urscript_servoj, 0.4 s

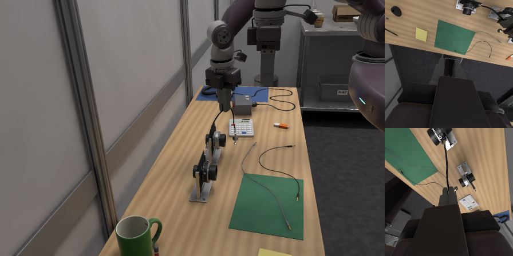R joints -20 46 10 78 -5 50 -42, 508 -40 237, -4 -8 -100, 91 -41 0, 3. L joints -8 9 4 115 0 51 8, 388 143 388, 0 0 -100, 0 -100 0, 24. Torso joints 829. Base. Camera 397 925 632, 20 -88 -43, -98 -20 -5
servoj([-0.3517, 0.8005, 0.1702, 1.3680, -0.0834, 0.8656, -0.7381]) # right
rq_move(247) # right
servoj([-0.1409, 0.1630, 0.0723, 2.0124, -0.0012, 0.8947, 0.1418]) # left
rq_move(190) # left
set_torso([0.829])
set_base([0.000, 0.000, 0.0000])

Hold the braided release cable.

servoj([-0.3351, 0.8496, 0.1479, 1.3028, -0.1007, 0.9040, -0.7832]) # right
rq_move(255) # right
set_base([0.000, 0.000, 0.0004])
